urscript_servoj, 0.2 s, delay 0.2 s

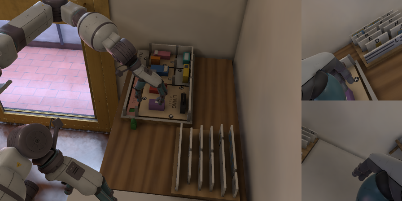R joints 124 43 -76 127 62 -98 81, 651 -74 250, 0 -1 -100, 100 -5 0, 119, tips 21 -14 152, 30 130 154, 6 130 155. L joints 120 93 -94 120 62 -55 50, 624 510 91, 1 -6 -100, -98 -21 0, 66, tips 21 -11 153, 30 -103 154, 6 -92 155. Torso joints 356. Base. Camera 947 -425 1042, -23 68 -70, 95 33 0
servoj([2.1589, 0.7568, -1.3265, 2.2142, 1.0840, -1.7058, 1.4142]) # right
rq_move(0) # right
set_thumb([0.021, -0.014, 0.152]) # right
set_index([0.030, 0.130, 0.154]) # right
set_middle([0.006, 0.130, 0.155]) # right
servoj([2.0922, 1.6201, -1.6437, 2.0949, 1.0860, -0.9576, 0.8651]) # left
rq_move(113) # left
set_thumb([0.021, -0.011, 0.153]) # left
set_index([0.030, -0.103, 0.154]) # left
set_middle([0.006, -0.092, 0.155]) # left
set_torso([0.356])
set_base([0.000, 0.000, 0.0000])

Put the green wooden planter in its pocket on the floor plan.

servoj([2.1589, 0.7561, -1.3271, 2.2133, 1.0832, -1.7058, 1.4138]) # right
servoj([2.0362, 1.6639, -1.6484, 2.2487, 1.0619, -0.8613, 1.0514]) # left
rq_move(135) # left
set_thumb([0.021, -0.017, 0.153]) # left
set_index([0.030, -0.096, 0.154]) # left
set_middle([0.006, -0.088, 0.154]) # left
set_base([0.000, 0.000, -0.0002])
